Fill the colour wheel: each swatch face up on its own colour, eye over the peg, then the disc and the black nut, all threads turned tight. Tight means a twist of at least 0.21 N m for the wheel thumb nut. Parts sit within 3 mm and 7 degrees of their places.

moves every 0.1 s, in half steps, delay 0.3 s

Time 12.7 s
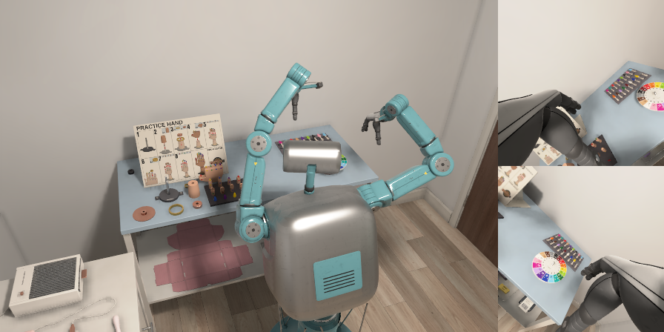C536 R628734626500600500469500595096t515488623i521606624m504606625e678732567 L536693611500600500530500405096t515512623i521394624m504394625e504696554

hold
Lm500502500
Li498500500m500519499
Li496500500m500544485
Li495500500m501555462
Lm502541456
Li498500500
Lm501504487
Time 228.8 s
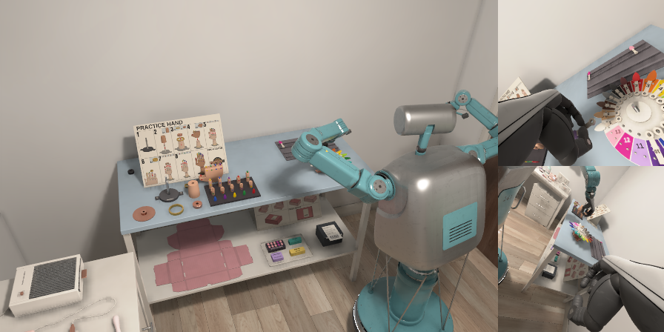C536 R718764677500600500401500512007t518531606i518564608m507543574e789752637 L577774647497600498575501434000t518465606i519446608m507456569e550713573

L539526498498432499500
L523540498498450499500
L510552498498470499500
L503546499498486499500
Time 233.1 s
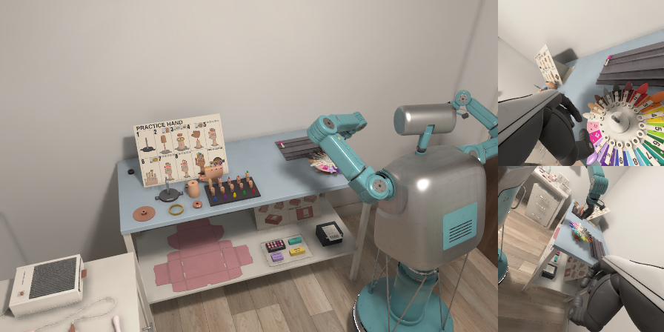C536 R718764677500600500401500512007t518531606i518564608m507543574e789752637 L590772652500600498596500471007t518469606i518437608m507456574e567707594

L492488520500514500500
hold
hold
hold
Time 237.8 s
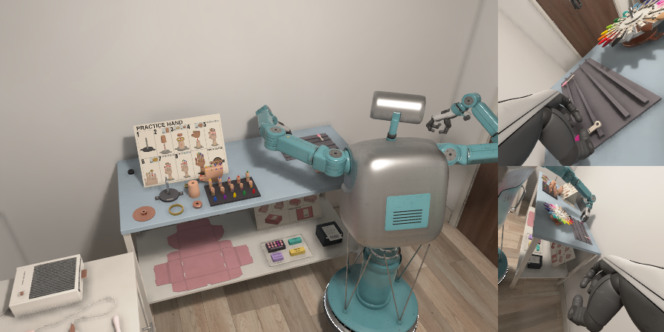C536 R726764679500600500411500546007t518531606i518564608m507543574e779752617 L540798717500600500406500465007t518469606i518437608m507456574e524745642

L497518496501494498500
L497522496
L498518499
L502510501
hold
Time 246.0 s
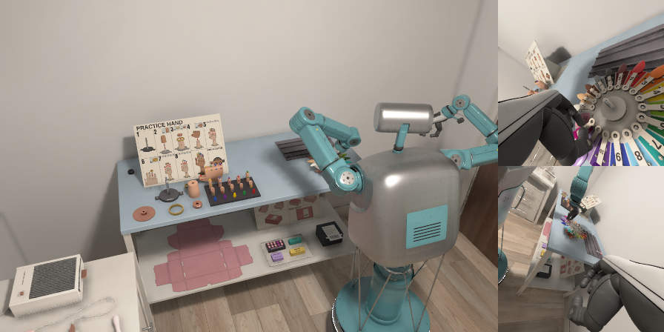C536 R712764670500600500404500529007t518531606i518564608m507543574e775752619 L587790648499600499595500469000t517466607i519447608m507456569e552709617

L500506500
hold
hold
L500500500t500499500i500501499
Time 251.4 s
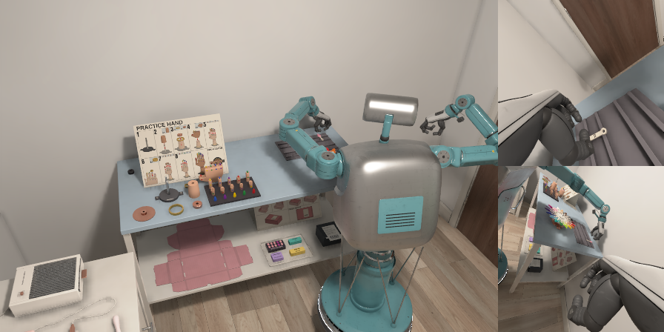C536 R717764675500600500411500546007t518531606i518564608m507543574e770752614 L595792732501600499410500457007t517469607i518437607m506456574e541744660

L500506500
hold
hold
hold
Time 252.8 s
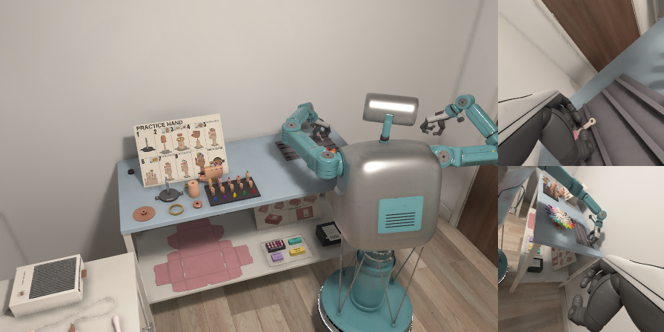C536 R717764675500600500411500546007t518531606i518564608m507543574e770752614 L595802732499600500407499463007t517469607i518437607m506456574e544750661

Lt500497500i500502501
Lt500495500i500504501
Li500505500
Li500506500
Li501506500
Lt500499500i501505500
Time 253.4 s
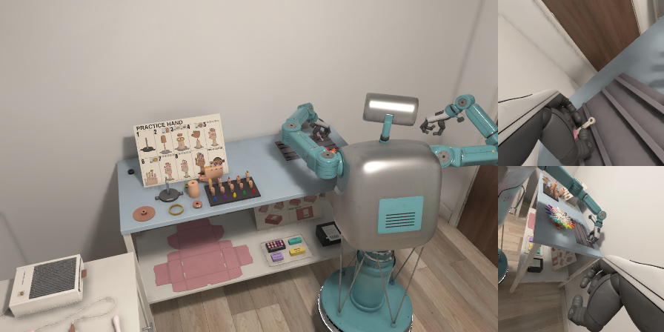C536 R717764675500600500411500546007t518531606i518564608m507543574e770752614 L595802733499600500407499463004t517467607i518438608m506456574e544751661

Lt500498499i501506499
Lt500497499
Lt500500498i500502498m500500499
Li500502498m500500497
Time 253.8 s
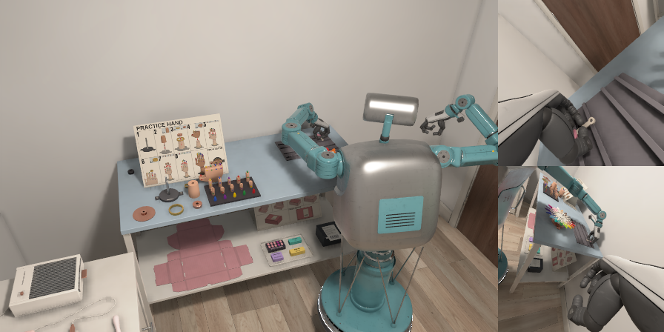C536 R717764675500600500411500546007t518531606i518564608m507543574e770752614 L595802733499600500407499463000t517464607i519445609m506456574e544751661

L500498500
L500486500t501497499i501503499m500500497
L500470500500496500500m500500497
L496442498500482500500
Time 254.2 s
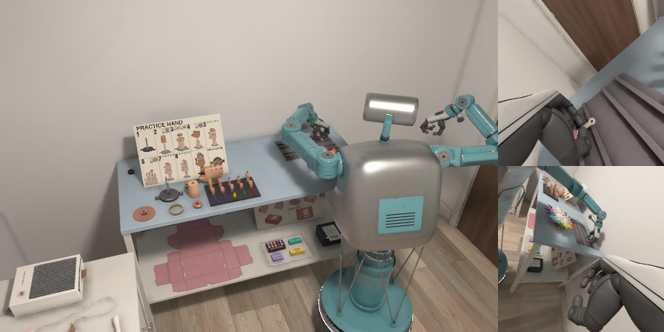C536 R717764675500600500411500546007t518531606i518564608m507543574e770752614 L595802733499600500407499463000t517465606i519446608m506456573e544751661

L494420495500466500500e469442482
L491406487500448500500
L485406477500436500500
L479406467501430498500
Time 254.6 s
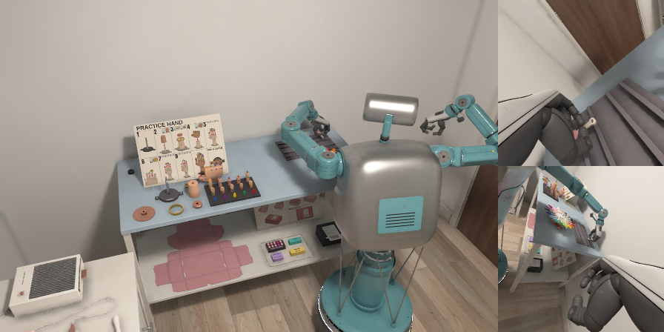C536 R717764675500600500411500546007t518531606i518564608m507543574e770752614 L594796733499600500409499458000t518465606i519447608m506456569e542747661

L477406461499432497500e464416448
L479424467499448497500
L485450477498464499500
L492476489498482499500
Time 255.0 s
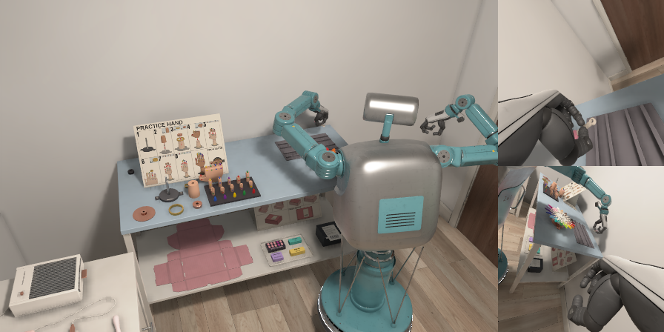C536 R717764675500600500411500546007t518531606i518564608m507543574e770752614 L591776728499600500435500424000t518465606i520447608m506456569e533731652

hold
L500500500
hold
hold
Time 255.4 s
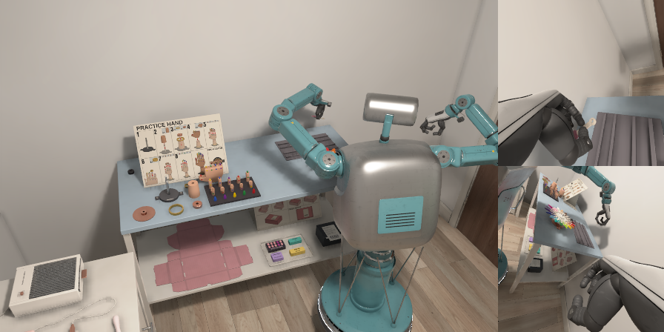C536 R717764675500600500411500546007t518531606i518564608m507543574e770752614 L588764723500600500459500409000t518465606i519447608m506456569e530721646

hold
L500500500 B497503505
B489512519
B479523537
B472530549
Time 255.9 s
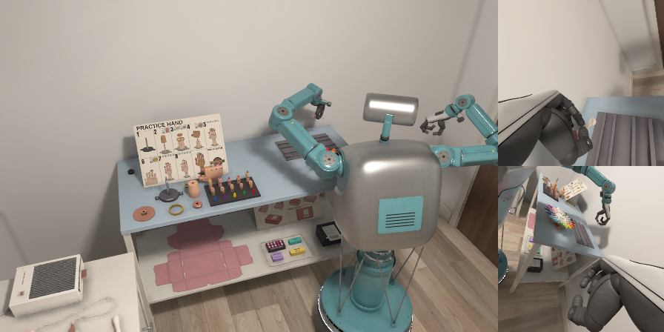C536 R717764675500600500411500546007t518531606i518564608m507543574e770752614 L588764723500600500459500409000t518465606i520447608m506456569e530721646

B471531550
B477526541
B487515523
hold
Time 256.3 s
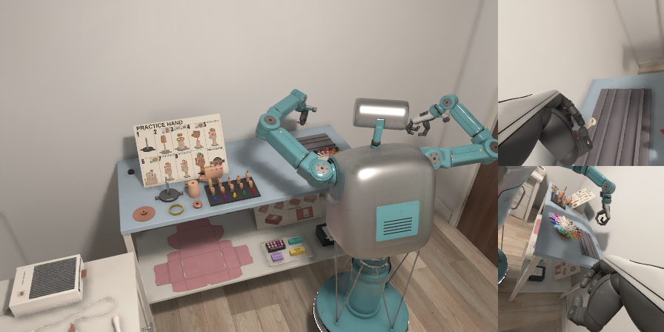C536 R695764673500600500406500535007t518531606i518564608m507543574e758752618 L560764705500600500470500404000t518465606i520447608m506456569e515721626

L506502505499500502500
L504500502
hold
hold
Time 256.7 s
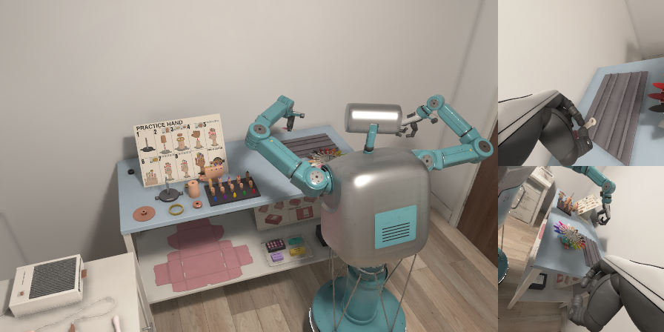C536 R683764670500600500404500529007t518531606i518564608m507543574e746752620 L547764694501600500476500403000t518465606i520447608m506456569e504721608

hold
hold
hold
L514504482500492500500
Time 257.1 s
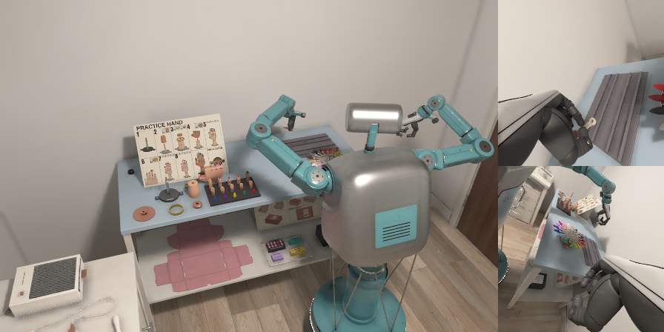C536 R684764671500600500404500529007t518531606i518564608m507543574e747752620 L548764695500600500476500403000t518465606i520447608m506456569e504721609

L532510460500484500500
L553516433500470500500
L567522413499458502500
L574526403499450502500e529450497
L578528401500444500500e552442513
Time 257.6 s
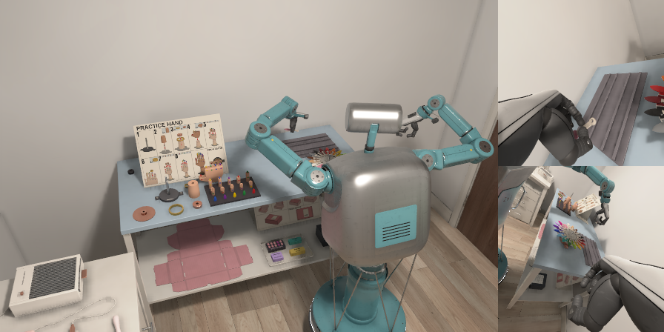C536 R684764671500600500404500529007t518531606i518564608m507543574e747752620 L551765691500600500481500402000t518465606i519447608m506456569e504719607

L577532402498436499500
L572534407497430501500
L562536422497424501500
L550538438499426502500e612476553
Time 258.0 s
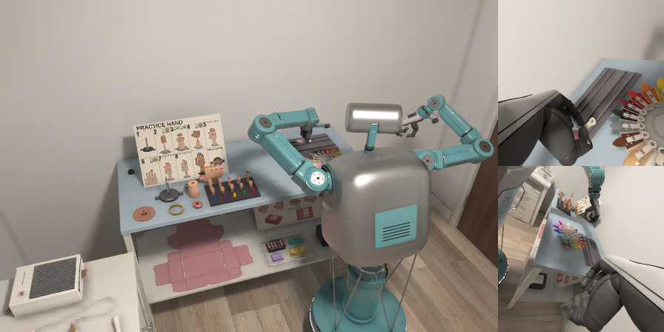C536 R684764671500600500404500529007t518531606i518564608m507543574e747752620 L566770671499600500516500401000t518465606i520447608m506456569e509710606

L532550460497440501500e593496546
L517560480497458501500
L506552492497478501500
L504534497
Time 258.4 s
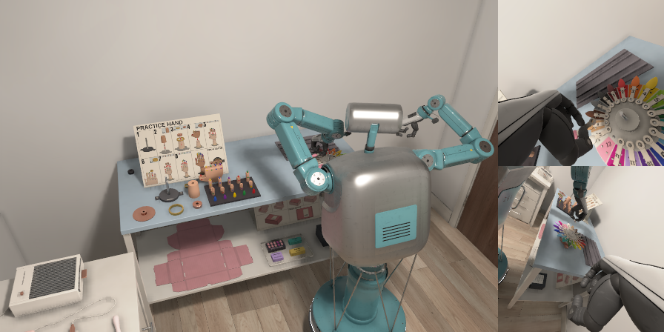C536 R684764671500600500404500529007t518531606i518564608m507543574e747752620 L579778654499600500563501423000t518465606i520447608m506456569e530702617

L503516499
L500506500
hold
hold
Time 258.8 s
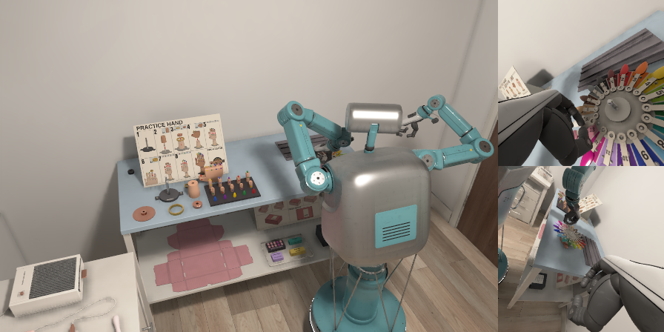C536 R684764671500600500404500529007t518531606i518564608m507543574e747752620 L581788651498600498577501437000t518465606i520447608m506456569e540705624

hold
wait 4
L504504502
L506506501
hold
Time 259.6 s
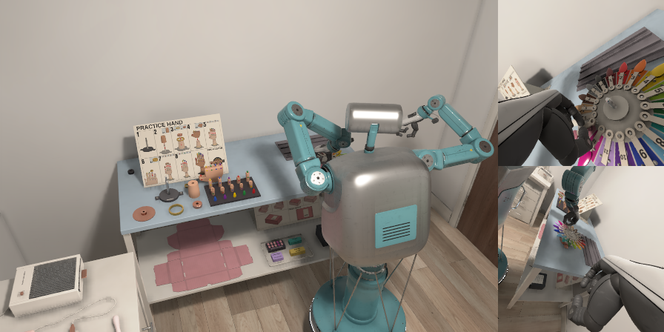C536 R684764671500600500404500529007t518531606i518564608m507543574e747752620 L581789651498600498577500437000t518465606i520447608m506456569e540706624

L502504501
L499506502t500498500i500503498m500500499
L497510501
L498510499
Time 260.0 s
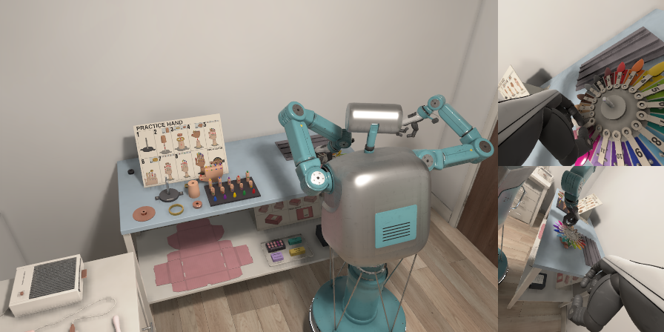C536 R684764671500600500404500529007t518531606i518564608m507543574e747752620 L582790651498600498577500437000t518465606i520447608m506456569e540706624

L500508500
L500506500498500499500
hold
hold
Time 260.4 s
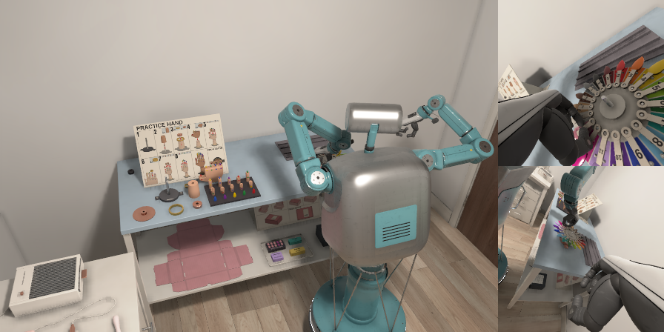C536 R684764671500600500404500529007t518531606i518564608m507543574e747752620 L581791651498600498577500437000t518466607i519447608m506456568e540707625

R498500504500502500500 L501502498t500499499i500501499
R495500506500506500500 L501500498t500500499i500500501
R491500509500508500500 Lt500501500i500499500
R491500509500510500500 L500498500t500502500i500498500
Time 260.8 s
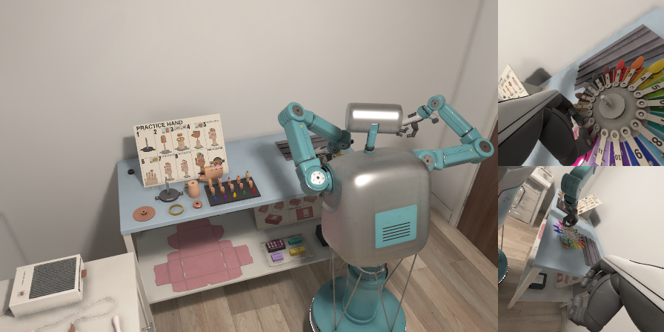C536 R684764671500600500404500529007t518531606i518564608m507543574e747752620 L582792651498600498577500437000t518465607i519447608m506456568e540707625

R495500506 L500498500t500503501i500497500
L500496500t500504500i499495500m500500501
L500496500t500505500i499492500m500500502
L500494500t500502500m500501504
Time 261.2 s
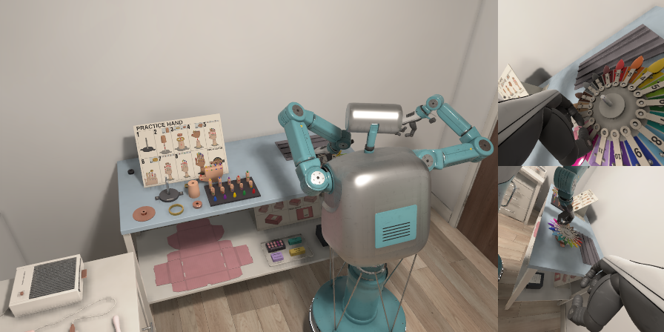C536 R682764672500600500406500535007t518531606i518564608m507543574e747751620 L582791651498600497577500437001t518467607i519445608m506456568e540707625

L499486502t500499500
L499472502m500500503
L499446502501504498500m500499503
L497422505503512499500
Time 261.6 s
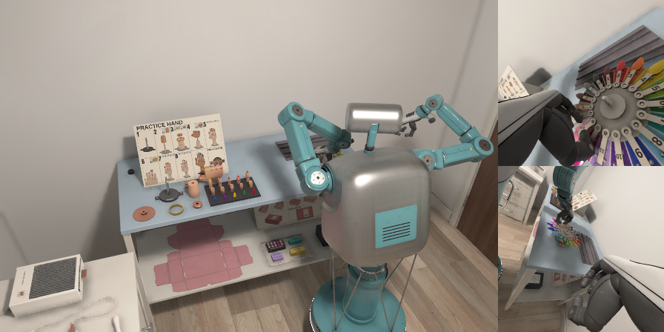C536 R682764672500600500406500535007t518531606i518564608m507543574e747751620 L582790651498600497577500437008t517471607i518438608m506457571e540707625

R498500499 L487410516503530499500e452464449
L479410528501542498500
L476430528502536496500
L482456522501524498500
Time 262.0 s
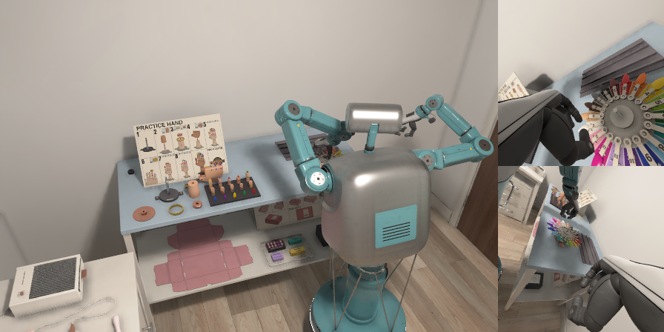C536 R682764672500600500406500535007t518531606i518564608m507543574e747751620 L581777652499600499573500431007t518469607i518437608m506456574e536702620

L492480512502512501500
L498494504
hold
hold
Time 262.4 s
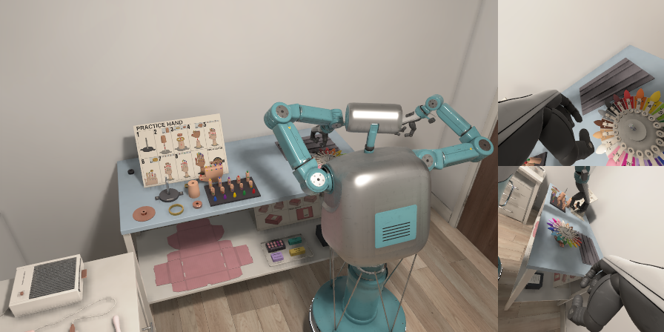C536 R682764672500600500406500535007t518531606i518564608m507543574e747751620 L577764658500600500555500417007t518469607i518437608m506456574e524700611

hold
hold
L502500501
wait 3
Rt500499501i500501502m500500501
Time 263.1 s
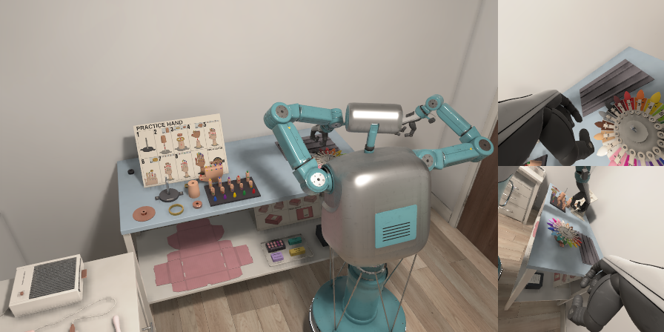C536 R682764672500600500406500535007t518531606i518564608m507543574e747751620 L577764658500600500555500416007t518469607i518437608m506456574e524699611

Rt500493508i499509511m499500509
Rt501479517i500525518m498514535
Rt499465516i503536513m499537547
Rt498466508i506530504m501558538
Rt498478500i506516499m502544517
Rt498490498i504506499m501529503
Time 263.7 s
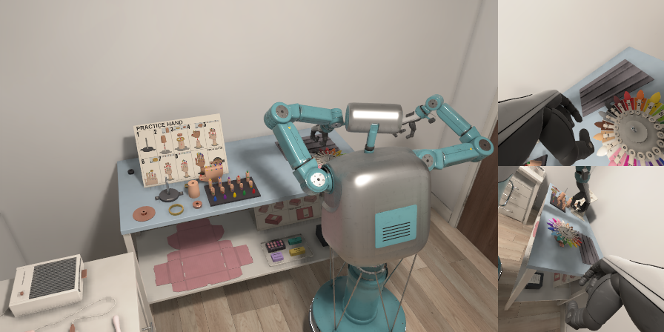C536 R682764672500600500406500535032t518517620i517582624m505548598e747751620 L577764658500600500555500416007t518469607i518437608m506456574e524699611

Rm500513500
hold
hold
B502504505
